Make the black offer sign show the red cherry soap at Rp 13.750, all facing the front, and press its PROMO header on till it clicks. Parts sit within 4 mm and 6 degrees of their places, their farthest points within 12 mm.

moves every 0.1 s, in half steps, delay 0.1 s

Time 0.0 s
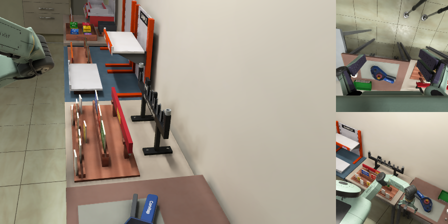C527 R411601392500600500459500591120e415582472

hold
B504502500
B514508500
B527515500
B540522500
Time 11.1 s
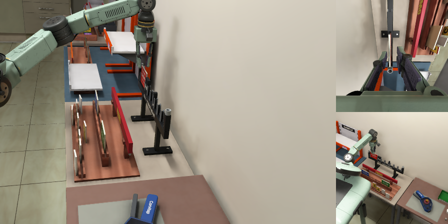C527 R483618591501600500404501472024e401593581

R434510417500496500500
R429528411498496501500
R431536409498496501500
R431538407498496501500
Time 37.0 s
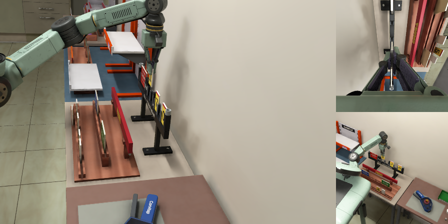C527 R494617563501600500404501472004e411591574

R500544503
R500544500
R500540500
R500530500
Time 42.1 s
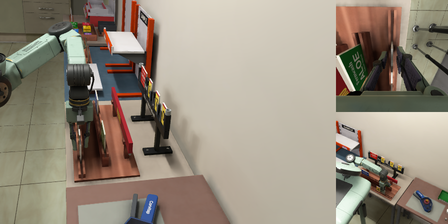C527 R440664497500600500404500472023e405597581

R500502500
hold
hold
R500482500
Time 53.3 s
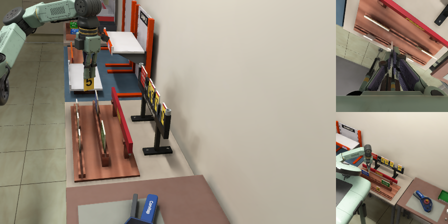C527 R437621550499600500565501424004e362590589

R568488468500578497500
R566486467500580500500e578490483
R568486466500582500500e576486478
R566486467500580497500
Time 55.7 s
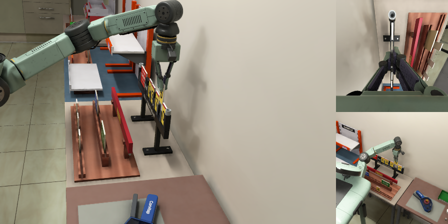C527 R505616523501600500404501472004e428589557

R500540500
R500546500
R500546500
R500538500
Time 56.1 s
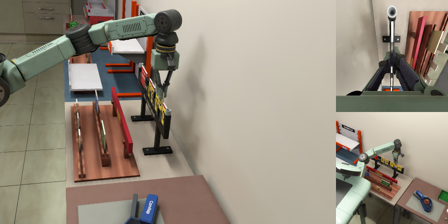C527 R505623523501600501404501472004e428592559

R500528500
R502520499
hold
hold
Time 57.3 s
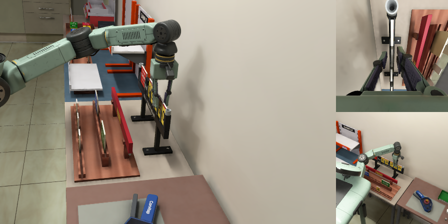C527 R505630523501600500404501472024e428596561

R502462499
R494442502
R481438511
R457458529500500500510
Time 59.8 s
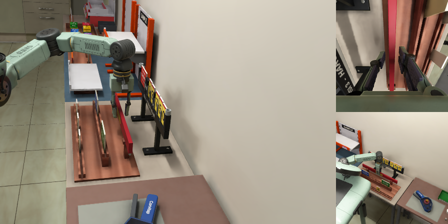C527 R467657547500600500404500472034e389607591

hold
R500506500
R500502500
hold
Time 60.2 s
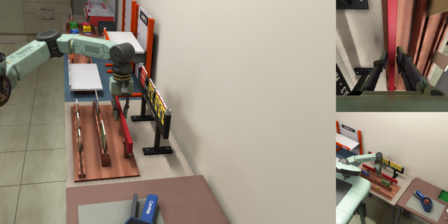C527 R467659547500600500404500472019e389609591

hold
hold
hold
R500482500
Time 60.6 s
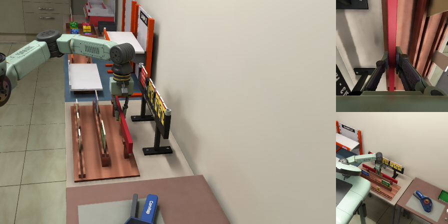C527 R467659547500600500404500472013e389609591

R500460500
R500430500
R500408500
R504390502
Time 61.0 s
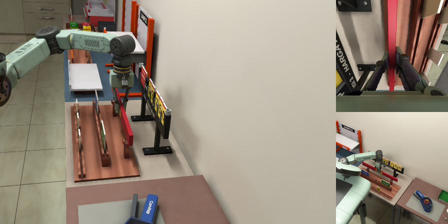C527 R467649547500600500404500472013e389605590

R510384502
R520384504
R532388510
R553404516
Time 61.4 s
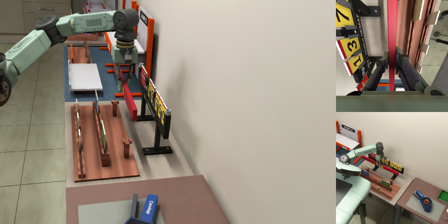C527 R470626547500600500404500472013e392594586

R572424520
R592458524
R601486529
R586512527
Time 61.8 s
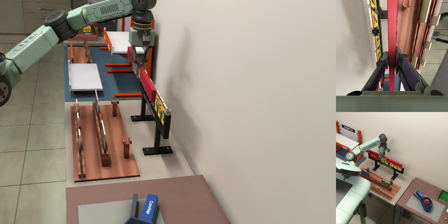C527 R486612552499600499404499472013e404586577

R558524519
R530520511
hold
hold
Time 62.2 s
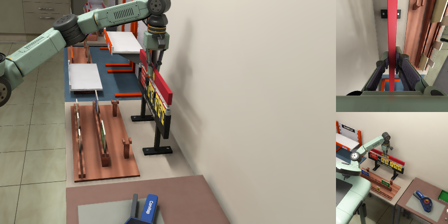C527 R496615555500600500404500472013e414588571

hold
hold
hold
R500508500
R500514500
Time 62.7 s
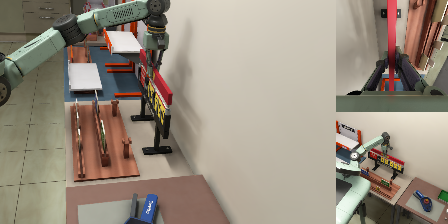C527 R496616555500600500404500472013e414588571

R500518500
R500516500
R500514500
R500514500
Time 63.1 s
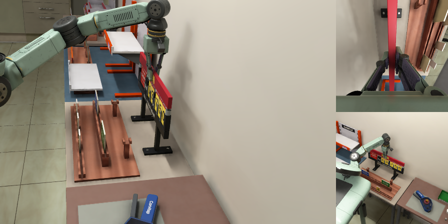C527 R496619555500600500404500472013e413590572

R500518500
R500524500
R500532500
R500538500
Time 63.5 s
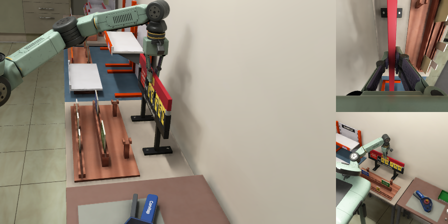C527 R496621555501600500404501472013e413591573

R500540500
hold
hold
hold
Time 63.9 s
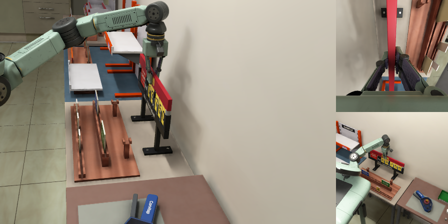C527 R496622555502600500404502472013e412591574

R500518500
R500508500
R500502500
R500496500
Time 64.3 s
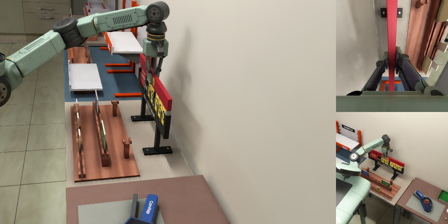C527 R496622555501600500404501472013e413591573

hold
R500494500
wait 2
R500498500
R500500500500500500523
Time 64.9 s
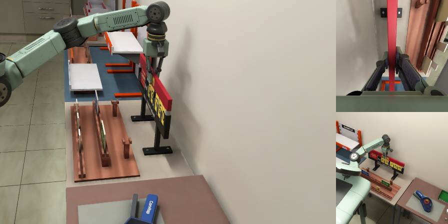C527 R496622555500600500404500472013e413591573

hold
hold
hold
hold
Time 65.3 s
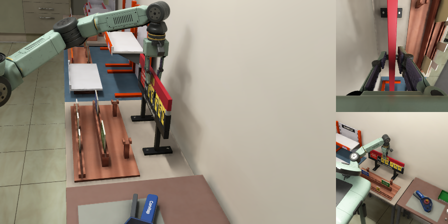C527 R496622555500600500404500472036e413591573

hold
R500498500500500500540
R500478500500500500540
R497452500500500500540
R493430498500500500540
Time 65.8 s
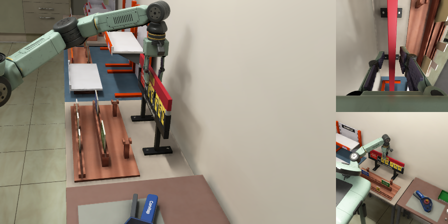C527 R496619555500600500404500472045e413589572

R485422495500500500540
R456438485500500500540
R422462477500500500540
R399484474501500502540
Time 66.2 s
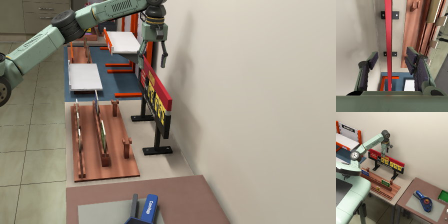C527 R492606553501600500404500472075e412583570

R394494472501500502536
R414500476
R439502484
R465502490
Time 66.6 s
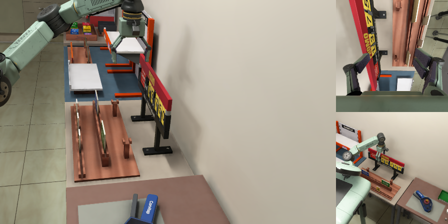C527 R473604548501600501404501472110e397582578

hold
hold
R500502500498500501500
hold
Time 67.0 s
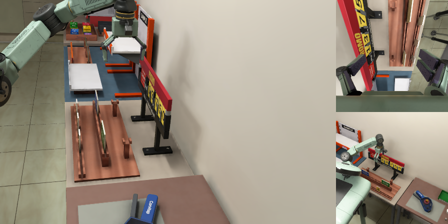C527 R468604547500600501404500472120e394582579

R500500500
hold
hold
hold
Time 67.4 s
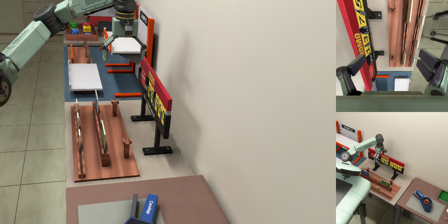C527 R468604547500600500404500472120e394582579

hold
hold
hold
hold
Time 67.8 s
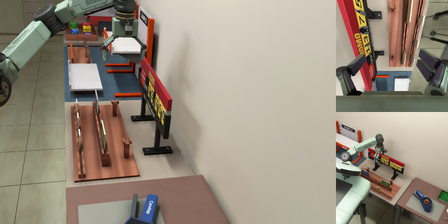C527 R468604547500600500404500472120e394582579

hold
hold
hold
hold
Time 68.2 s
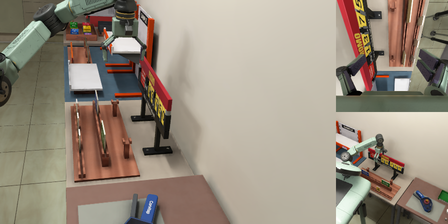C527 R468604547500600500404500472120e394582579

done
